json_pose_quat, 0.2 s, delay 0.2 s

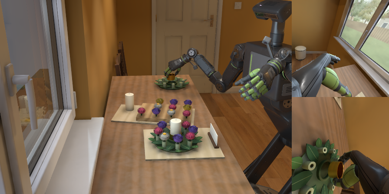R 271 -705 918, 7 -58 -81, 99 11 0, 52, tips 15 14 124, 24 81 126, 6 80 125, -10 43 56, -22 42 51. L 440 329 1189, 78 -34 -53, -43 -90 -6, 96, tips 15 12 123, 21 -106 124, 4 -106 125, -13 -107 122, -28 -104 102. Base. Camera 1128 1278 1585, -30 -88 -36, -95 32 -1
{"right": {"position": [0.271, -0.705, 0.918], "rotation": [0.228, 0.633, 0.711, -0.204], "gripper": 0.052, "thumb": [0.015, 0.014, 0.124], "index": [0.024, 0.081, 0.126], "middle": [0.006, 0.080, 0.125], "ring": [-0.010, 0.043, 0.056], "little": [-0.022, 0.042, 0.051]}, "left": {"position": [0.440, 0.329, 1.189], "rotation": [0.080, 0.850, -0.210, 0.476], "gripper": 0.096, "thumb": [0.015, 0.012, 0.123], "index": [0.021, -0.106, 0.124], "middle": [0.004, -0.106, 0.125], "ring": [-0.013, -0.107, 0.122], "little": [-0.028, -0.104, 0.102]}, "base": [0.000, 0.000, 0.000]}

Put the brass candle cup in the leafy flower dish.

{"right": {"position": [0.264, -0.704, 0.903], "rotation": [0.234, 0.634, 0.709, -0.200], "gripper": 0.037, "thumb": [0.015, 0.029, 0.122], "index": [0.023, 0.073, 0.125], "middle": [0.006, 0.072, 0.123], "ring": [-0.010, 0.044, 0.055]}}
